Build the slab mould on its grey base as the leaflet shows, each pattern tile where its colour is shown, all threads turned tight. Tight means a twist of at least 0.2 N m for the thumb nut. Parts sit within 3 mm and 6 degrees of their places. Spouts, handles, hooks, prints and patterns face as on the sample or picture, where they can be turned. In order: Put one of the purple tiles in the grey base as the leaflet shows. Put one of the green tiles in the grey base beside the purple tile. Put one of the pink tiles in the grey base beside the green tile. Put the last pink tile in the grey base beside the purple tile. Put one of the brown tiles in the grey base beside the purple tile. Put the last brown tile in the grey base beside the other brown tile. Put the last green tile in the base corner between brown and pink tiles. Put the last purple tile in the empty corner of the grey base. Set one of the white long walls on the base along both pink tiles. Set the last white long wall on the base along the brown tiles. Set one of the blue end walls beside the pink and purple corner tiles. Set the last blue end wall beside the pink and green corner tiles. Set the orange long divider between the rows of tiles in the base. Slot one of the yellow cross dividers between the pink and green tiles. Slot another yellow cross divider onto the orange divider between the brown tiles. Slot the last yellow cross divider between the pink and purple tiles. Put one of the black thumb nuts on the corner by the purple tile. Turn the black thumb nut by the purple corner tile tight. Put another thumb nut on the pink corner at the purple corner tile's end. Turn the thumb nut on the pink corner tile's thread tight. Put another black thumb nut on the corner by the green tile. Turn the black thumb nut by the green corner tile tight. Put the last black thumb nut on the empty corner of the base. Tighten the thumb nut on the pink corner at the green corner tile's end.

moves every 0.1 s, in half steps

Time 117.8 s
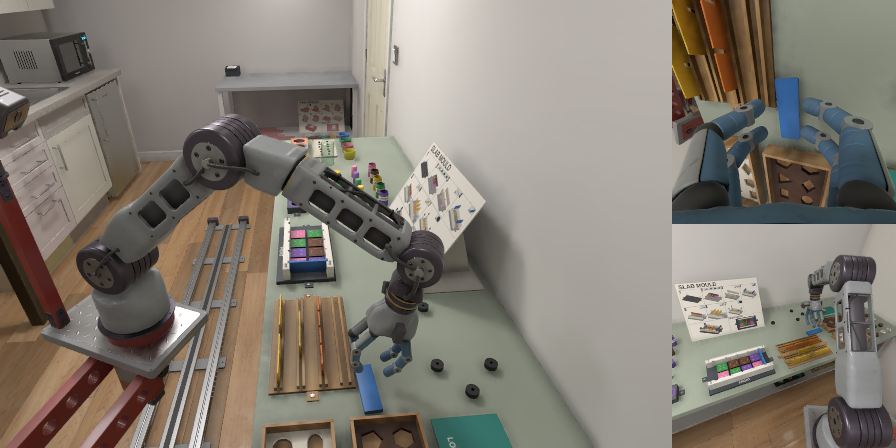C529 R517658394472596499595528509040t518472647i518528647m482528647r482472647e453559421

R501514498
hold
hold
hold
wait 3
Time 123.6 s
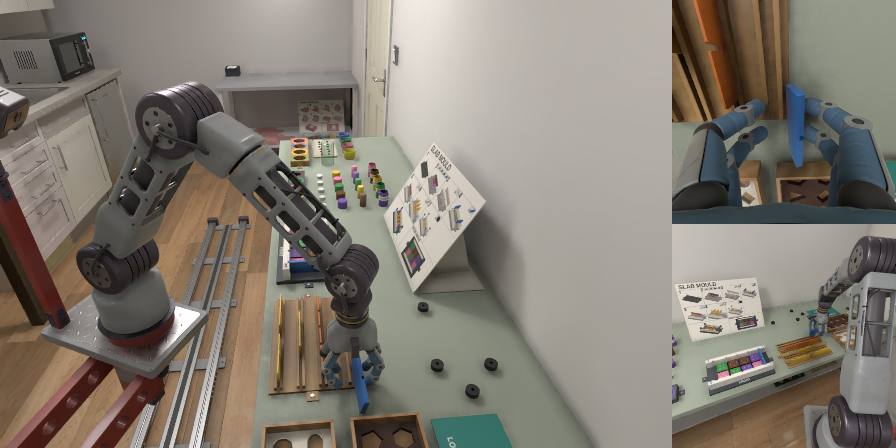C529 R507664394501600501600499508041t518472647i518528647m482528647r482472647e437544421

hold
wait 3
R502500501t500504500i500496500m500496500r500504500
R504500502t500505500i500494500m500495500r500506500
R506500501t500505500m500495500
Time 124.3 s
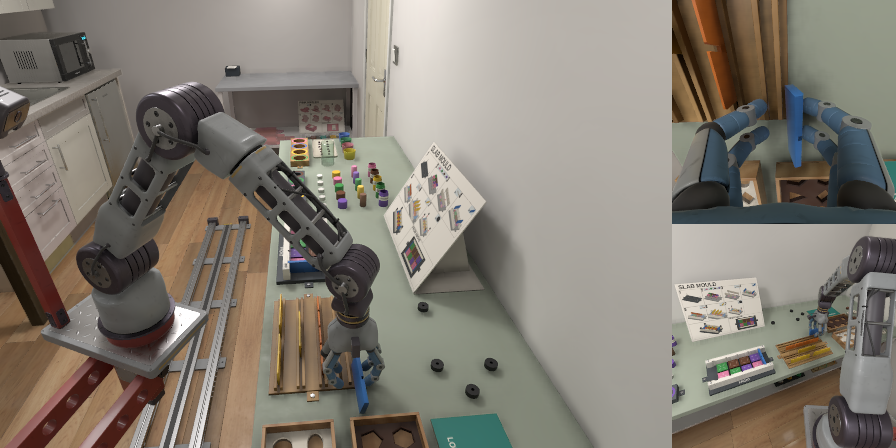C529 R507664394501600501600499508034t518475647i518526647m482526647r482475647e437545421

Rt500505500i500494500m500495500r500506500
R504500500t500505500i500494500m500495500r500506500
R504500500t500505500i500494500m500495500r500506500
R506500501t500505500i500494500m500495500r500506500
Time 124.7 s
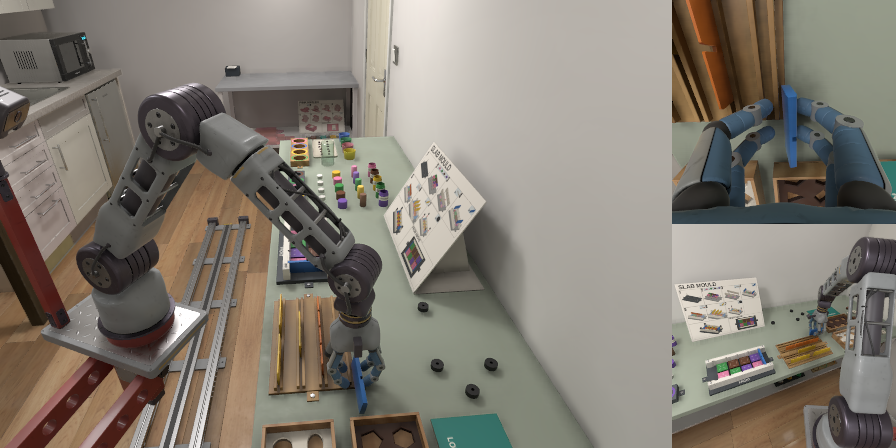C529 R508664394501600501600499508023t518480647i518520647m482521647r482481647e438545421

R506500501t500505500i500494500m500495500r500506500
R506500501t500505500i500494500m500495500r500506500
R504500500t500505500i500494500m500494500r500506500
R504500500t500505500i500494500m500494500r500506500
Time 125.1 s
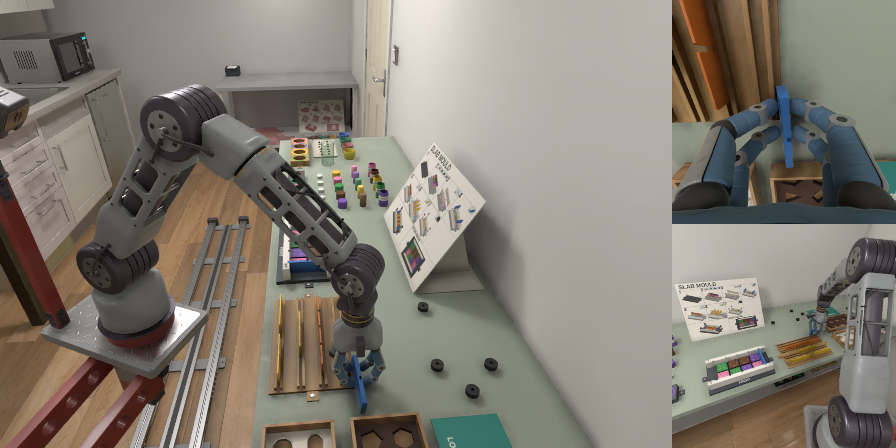C529 R510664394501600501600499508010t518487647i518513647m482515647r482488647e438546421

Rt501500500i500497500m500494500r500506500
Rt500504498i500493497m500494497r500507497
Rt500512494i500482491m500483492r500517491
Rt500519490i500473484m500474485r500527484
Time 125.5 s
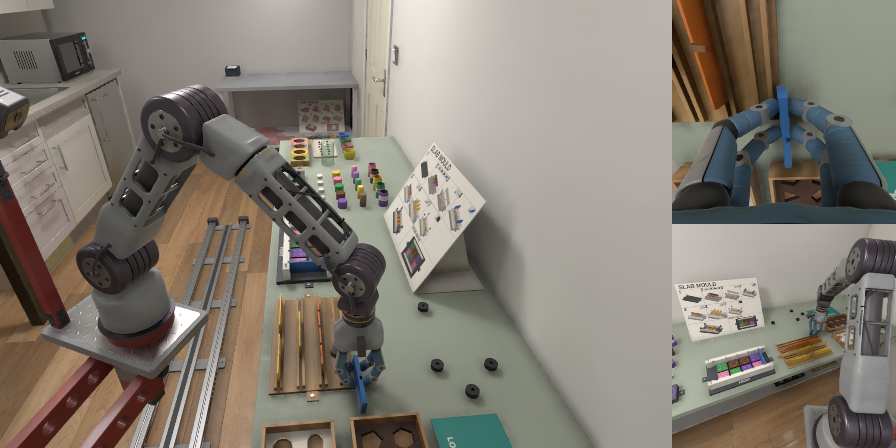C529 R510664394501600501600499508005t518489646i518510647m482512647r482490647e439546421

Rt500520489i500471483m500472484r500529482
Rt500519490i500472484r500528483
R500496500m500473485
R499476502
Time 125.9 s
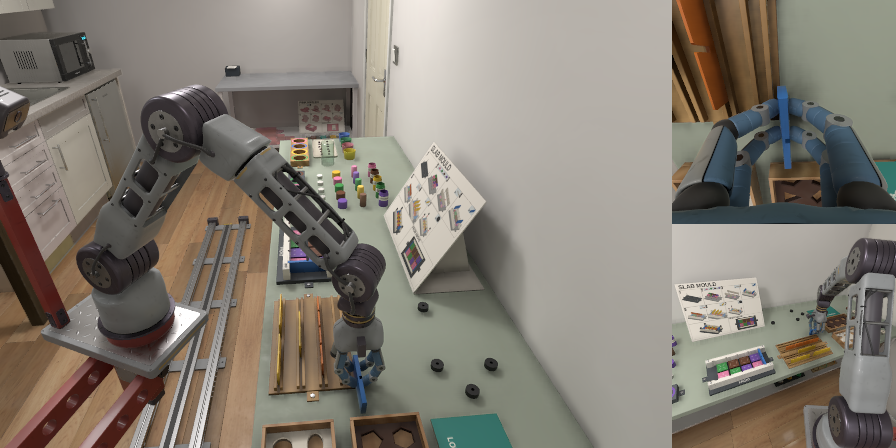C529 R510664394501600501600499508004t518490646i518509646m482511646r482491646e438546421

R498452508500502500500
R494426524500508500500
R491412545500514500500
R486414567499522502500
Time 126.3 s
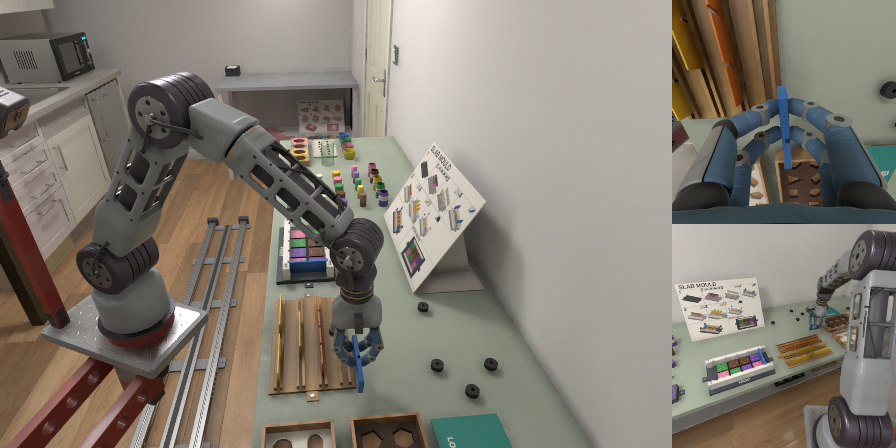C529 R509651399501600501600499503004t518490646i518509646m482511646r482491646e432540425

R481428588499528502500
R476448601500532500500
R477460608500534500500
R475474612502534501500
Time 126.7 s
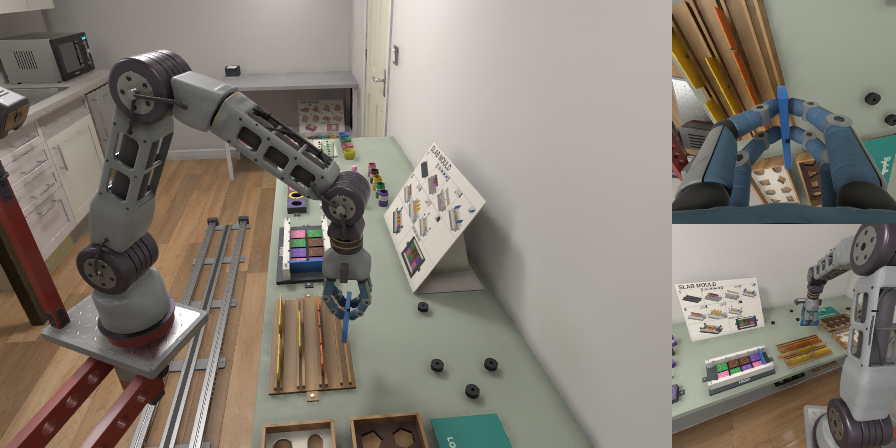C529 R505639418501600500598499482004t518490646i518509646m482511646r482491646e422533435

R476482615502534501500
R476490615502536501500
R476496615502536501500
R475498616502536501500
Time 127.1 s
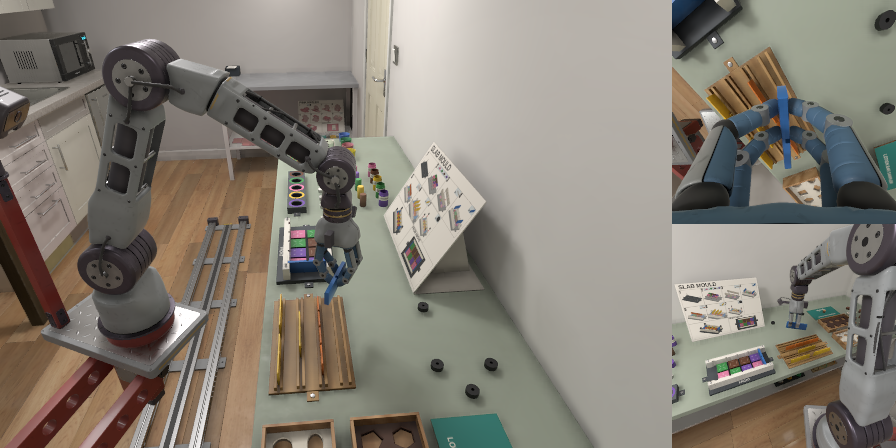C529 R500637442501600500591499458004t518490646i518509646m482511646r482491646e416530444

R475498616500536500500
R475500616500536500500
R475500616502538501500
R475500616502538501500
